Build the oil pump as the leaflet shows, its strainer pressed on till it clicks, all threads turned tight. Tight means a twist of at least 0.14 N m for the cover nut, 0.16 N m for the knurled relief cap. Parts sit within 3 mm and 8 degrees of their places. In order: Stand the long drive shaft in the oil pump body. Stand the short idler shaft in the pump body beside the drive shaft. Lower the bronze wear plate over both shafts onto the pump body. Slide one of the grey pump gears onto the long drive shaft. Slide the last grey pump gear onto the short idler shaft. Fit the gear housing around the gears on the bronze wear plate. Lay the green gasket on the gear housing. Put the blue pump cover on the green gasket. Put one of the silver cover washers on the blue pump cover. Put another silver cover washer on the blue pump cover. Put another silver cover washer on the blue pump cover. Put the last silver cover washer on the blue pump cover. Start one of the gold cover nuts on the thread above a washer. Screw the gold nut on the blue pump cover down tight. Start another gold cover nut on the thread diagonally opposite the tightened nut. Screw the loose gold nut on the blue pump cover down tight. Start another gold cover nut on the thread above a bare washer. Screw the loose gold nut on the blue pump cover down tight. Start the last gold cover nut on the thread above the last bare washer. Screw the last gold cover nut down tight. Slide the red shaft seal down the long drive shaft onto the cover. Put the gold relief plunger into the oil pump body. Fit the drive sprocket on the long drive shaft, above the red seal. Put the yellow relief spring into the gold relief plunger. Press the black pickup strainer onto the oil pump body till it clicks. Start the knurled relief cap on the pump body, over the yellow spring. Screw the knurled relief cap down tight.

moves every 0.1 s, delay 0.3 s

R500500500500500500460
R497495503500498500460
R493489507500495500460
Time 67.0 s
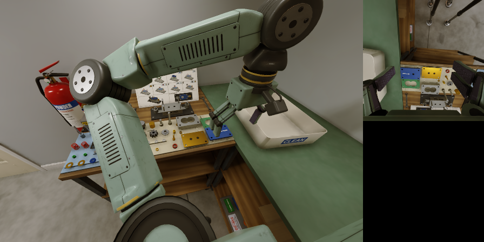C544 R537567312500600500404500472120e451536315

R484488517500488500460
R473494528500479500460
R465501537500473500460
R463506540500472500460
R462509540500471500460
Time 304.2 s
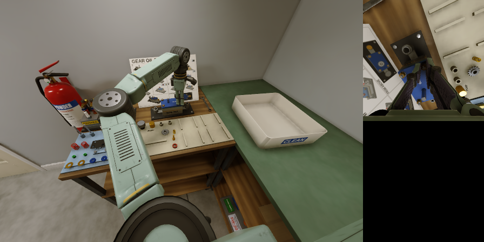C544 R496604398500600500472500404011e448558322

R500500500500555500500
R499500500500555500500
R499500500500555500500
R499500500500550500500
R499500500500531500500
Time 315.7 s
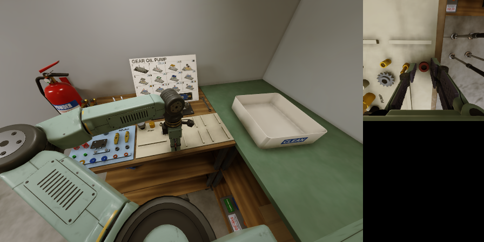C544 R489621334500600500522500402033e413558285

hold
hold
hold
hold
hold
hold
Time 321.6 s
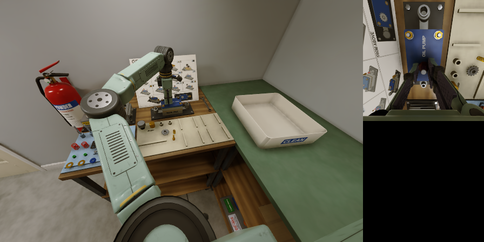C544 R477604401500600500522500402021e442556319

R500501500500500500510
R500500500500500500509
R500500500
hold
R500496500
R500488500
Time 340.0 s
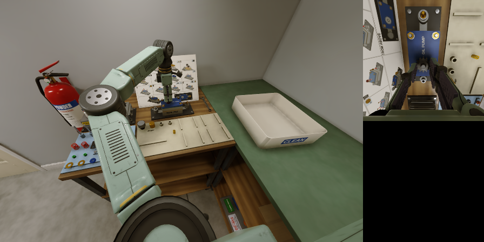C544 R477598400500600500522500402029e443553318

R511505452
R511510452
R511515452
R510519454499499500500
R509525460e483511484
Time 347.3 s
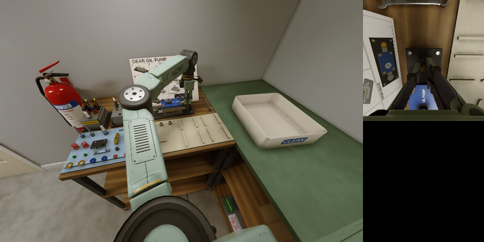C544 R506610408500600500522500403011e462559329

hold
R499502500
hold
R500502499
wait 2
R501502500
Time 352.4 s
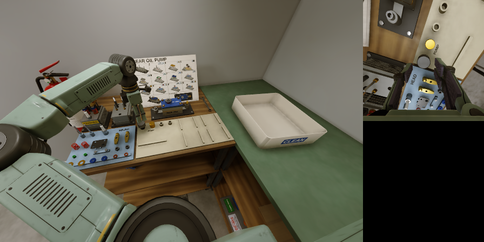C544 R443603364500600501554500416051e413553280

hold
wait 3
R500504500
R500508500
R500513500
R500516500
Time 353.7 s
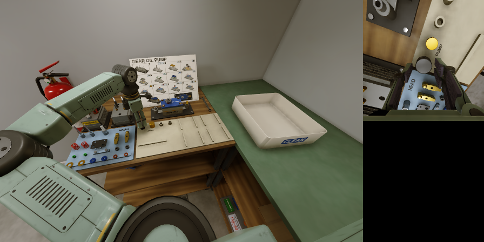C544 R443611364500600500554500416051e411557280

R500501500
hold
hold
R500500500500500500479
hold
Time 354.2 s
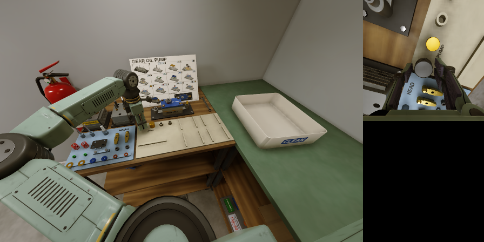C544 R443616364500600500554500416051e411559279

hold
hold
hold
hold
hold
R500500500500500500490
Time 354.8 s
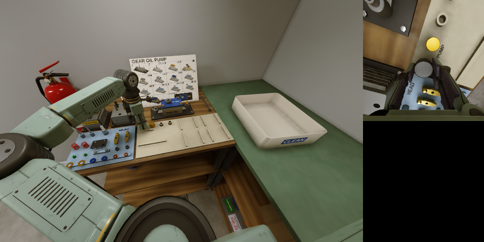C544 R443616364500600500554500416039e411559279

hold
hold
hold
hold
R500498500
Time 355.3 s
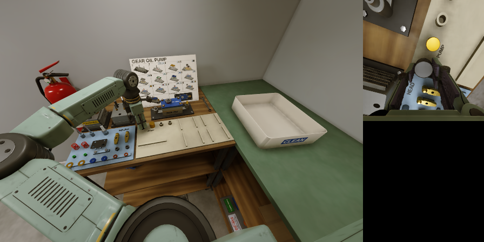C544 R443616364500600500554500416038e411559279

R501492502
R503484507
R509477520
R515473534
R520475543
R522479548
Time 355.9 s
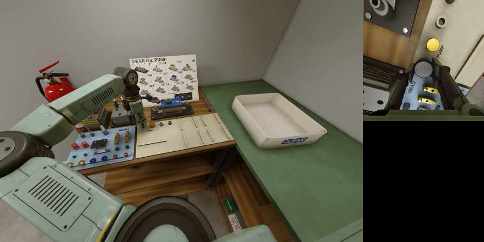C544 R443613365500600500554500416037e412557281

R521485548
R519492543
R514501531
R507509516
R502509507
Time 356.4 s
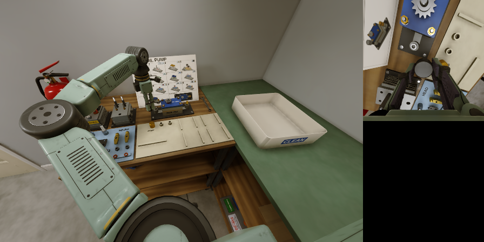C544 R453601387500600499554499416037e426553302

hold
hold
hold
hold
hold
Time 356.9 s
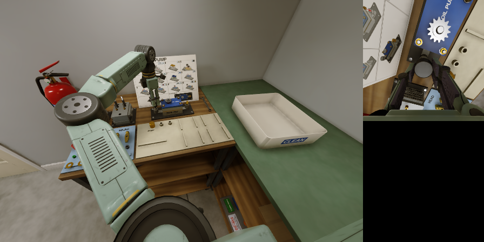C544 R457602396500600500554500416037e433554310

R500501500
hold
R500500500
hold
R500500500
R500502500
R500504500
R500506500
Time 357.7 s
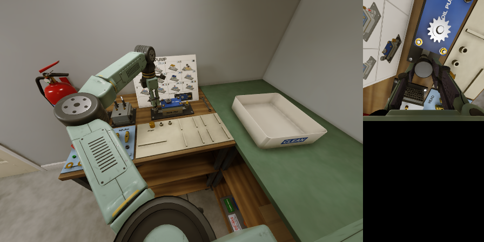C544 R457603396500600500554500416037e433554310

R500508500
R500512500
R500515500
R500516500
R500516500
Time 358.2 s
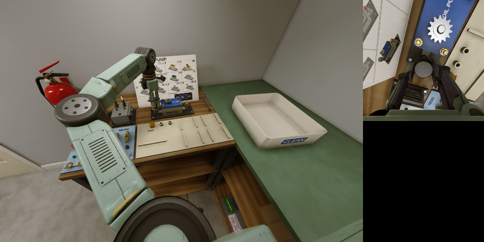C544 R457604396500600500554500416037e433556310

R500519500
R500520500
R500521500
R500520500
R500516500
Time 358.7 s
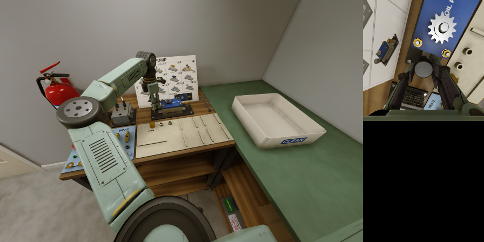C544 R458607395500600501554501416037e433556309

R500511500
R500506500
R500502500
R500499500
R500497500
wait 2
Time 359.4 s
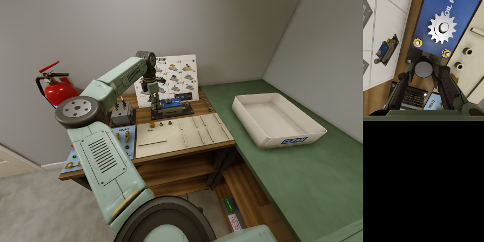C544 R457608397500600500554500416037e432557310

R500497500499500500510
R500497500499500500508
hold
R500500500500500500500
R500497500
R500488500
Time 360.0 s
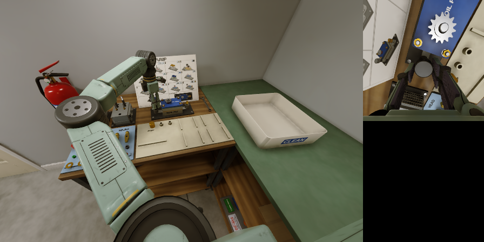C544 R457607396500600500554500416040e432556310

R500483497500496500500
R500484493500488500500
R499488485500477500500
R499494477500465500500
R498499471500457500500
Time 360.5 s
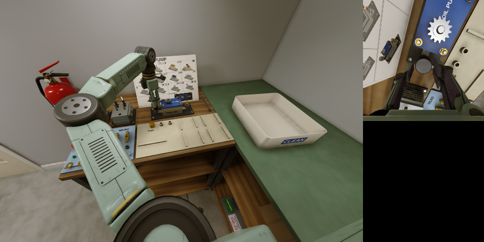C544 R457603396500600500556500417046e433554310

R498502470500454500500
R499505470499453499500
R499507470499453499500
R498509470499454499500e484500476
R498511472500456500500e484506478
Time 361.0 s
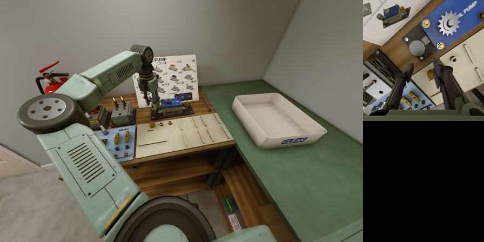C544 R457600384499600501594501467046e426549299

R499513478500465500500e488505482
R500514486499477500500
R500511493499489499500
R499507497500496499500
R499502499500499500500
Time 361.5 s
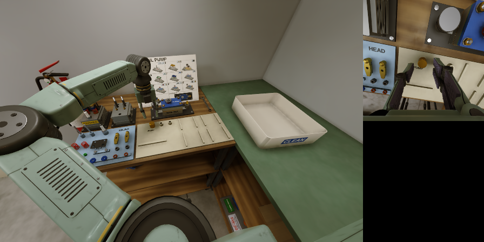C544 R456604370499600501592500540046e418548287

hold
R501500501
hold
hold
hold
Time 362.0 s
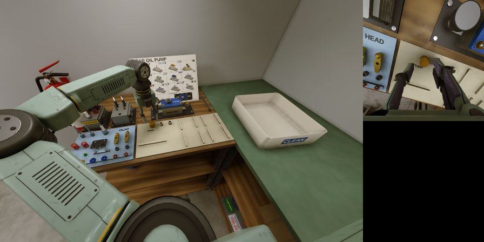C544 R456608367500600500584500554046e417548285

R500504500
R501509500
R501516500
R501520500
R500516499
R500509500
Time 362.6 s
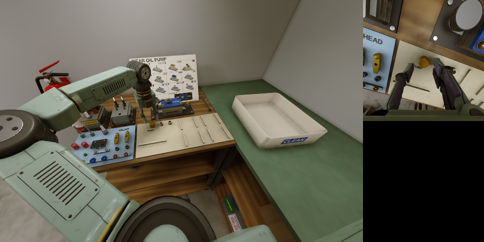C544 R456610367500600500584500554046e417549286

hold
R500501500
hold
hold
R500500500500500500473
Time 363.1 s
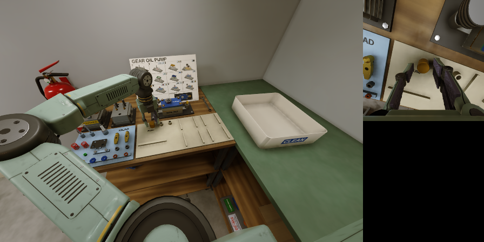C544 R456616367500600500584500554046e416552286

hold
hold
hold
hold
hold
hold
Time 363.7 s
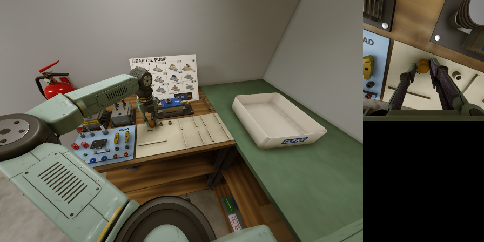C544 R456617367500600500584500554028e416552286

hold
hold
hold
hold
hold
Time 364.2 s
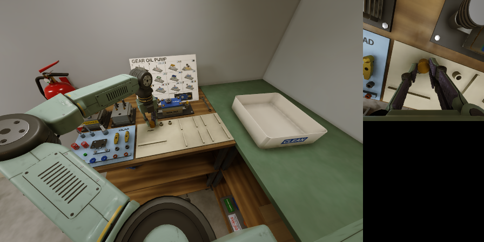C544 R456617367500600500584500554027e416552286

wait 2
R500495500500499500500
R501488500
R507479506500493500500
R517471514500484500500
R527470522500475500500e518494527
R534473527500469500500e523498534
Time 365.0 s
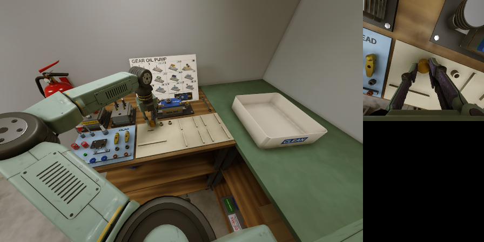C544 R457613367500600500583500556027e416551286

R537479530500465500500
R540482532500463500500e534493536
R541485533501462500500e534501536
R542489533501461500500e538501535
R542492533500461501500
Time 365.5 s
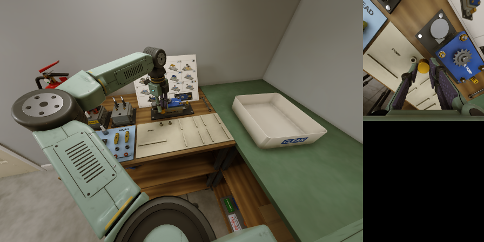C544 R471600379500600499549500587027e428546300

R541494533500461501500
R540499533501461500500
R538506531502463500500
R529511524501472500500
R517514514501484500500
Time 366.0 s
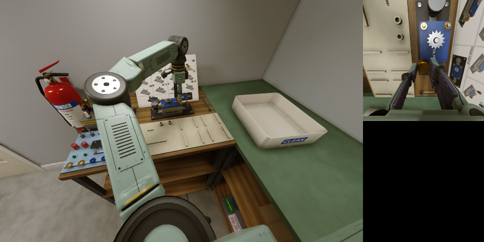C544 R495594399500600499472501596027e450545319

R506513506
R500507501501498500500
R499502500
hold
hold
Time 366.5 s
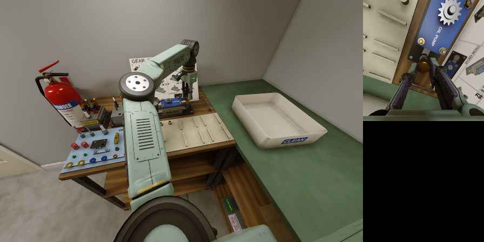C544 R506600407500600500441500581027e465548327

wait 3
R500502500
R499504500
R499506500
R500508500
R500510500
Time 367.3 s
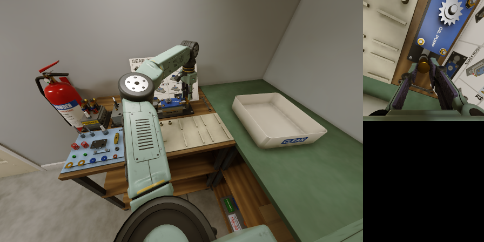C544 R506601407500600500441500580027e465549327

R500511500
R500509500
R500506500500504500500
R500502500500522500500
R500502500500542500500
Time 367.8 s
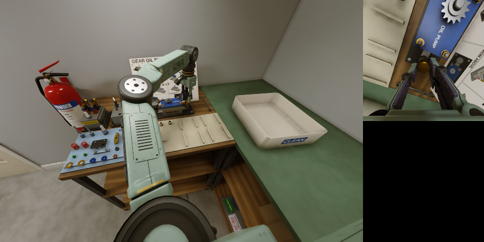C544 R506606407500600500441500580027e464551327

R500502500500552500500
R500502500500555500500
R500501500500555500500
R500501500500555500500
R500501500500554500500
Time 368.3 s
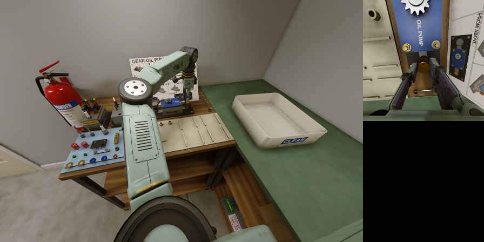C544 R506606407500600500497500600027e463553328

R500501500500553500500
R500501500500554500500
R500501500500555500500
R500501500500554500500
R500501500500554500500
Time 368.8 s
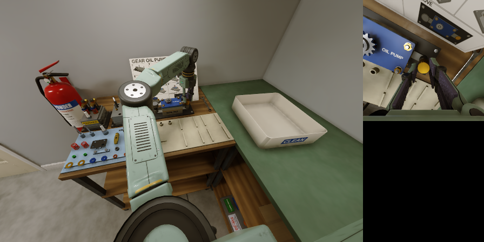C544 R506607407500600500583500555027e463555329

R500501500500553500500
R500501500500555500500
R500501500500554500500
R500501500500555500500
R500501500500555500500
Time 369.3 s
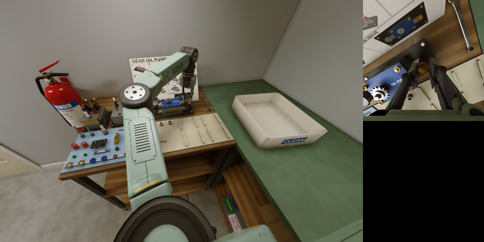C544 R506607407500600500592500461027e462557329

R500501500500553500500
R500501500500554500500
R500501500500553500500
R500501500500555500500
R499501500500555500500
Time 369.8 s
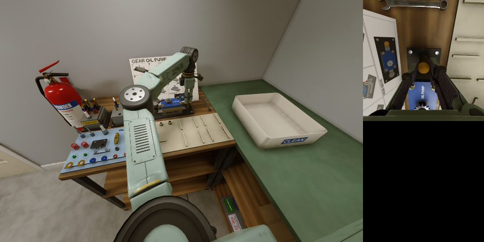C544 R506607407500600500516500401027e462559329

R499501500500554500500
R499501500500553500500
R500500500500554500500
R500500500500554500500
R500500500500554500500
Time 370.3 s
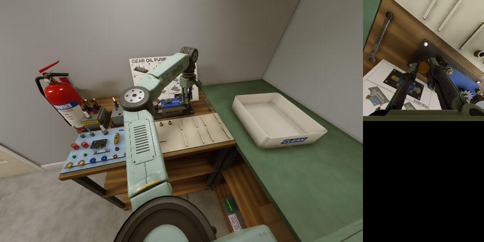C544 R506607407500600500433500426027e462560330

R500500500500550500500
R500500500500532500500
R500500500500512500500
hold
hold
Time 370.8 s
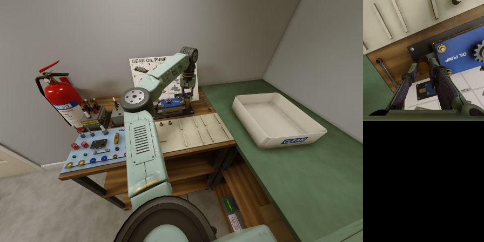C544 R506607407500600500402500521027e462562330

R500500501500500500510
R500500501500500500506
hold
hold
R500500499500496500500
R500500499500478500500
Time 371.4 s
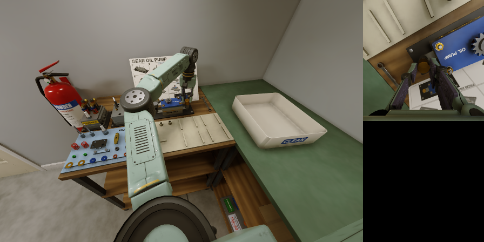C544 R506607407500600500403500525029e462562330

R500500500500458500500
R500500500500448500500
R500500500500446500500
R500500500500446500500
R500500500500447500500
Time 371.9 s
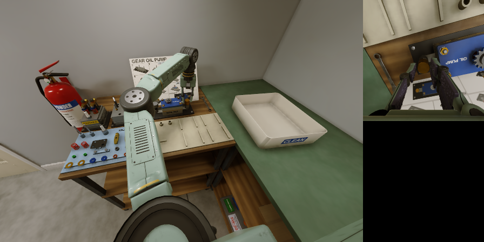C544 R506607407500600500400500494033e462561330

R500500500500447500500
R500500500500446500500
R500500500500446500500
R500500500500447500500
R500500500500446500500
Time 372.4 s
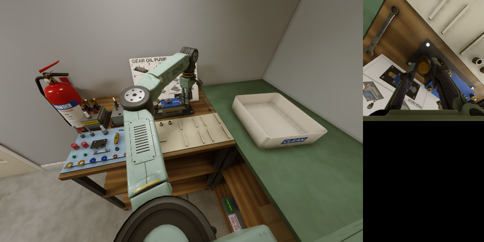C544 R506607407500600500452500412033e462560330

R500500500500446500500
R500500500500446500500
R500500500500447500500
R500500500500445500500e499499499
R500500500500446500500
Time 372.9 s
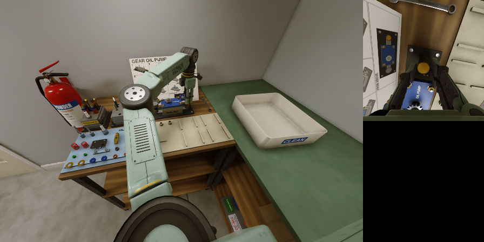C544 R506607407500600500540500408033e462558329

R499500500500446500500
R500500500500447500500
R500500500500445500500
R500500500500445500500
R500500500500446500500
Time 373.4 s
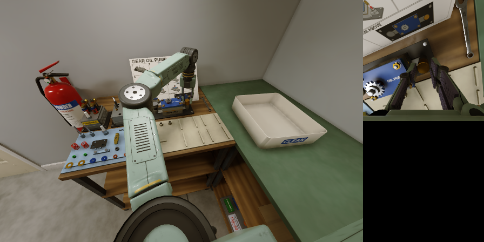C544 R506607407500600500600500493033e462557329

R500500500500446500500
R500500500500446500500
R500500500500447500500
R500500500500447500500
R500500500500446500500
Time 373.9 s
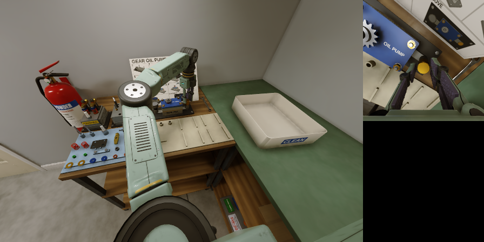C544 R506607407500600500566500575033e463555328

R500499500500445500500
R500499500500450500500
R500500500500468500500
R500500500500489500500
hold
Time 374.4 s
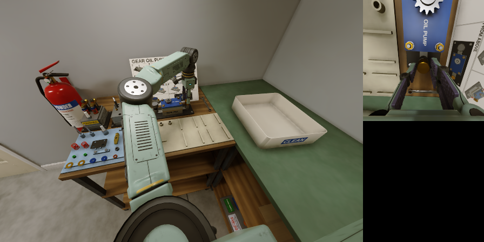C544 R506607407500600500464500593033e463552328

R500500500
R500500500500500500486
hold
hold
hold
hold
